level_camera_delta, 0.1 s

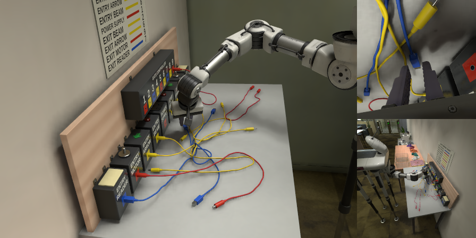R -20 601 1114, -11 86 50, -97 0 -23, 20. Base. Camera 643, -4 47 88, 100 8 0

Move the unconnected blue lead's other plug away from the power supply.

R497505515502500501500 B500500500
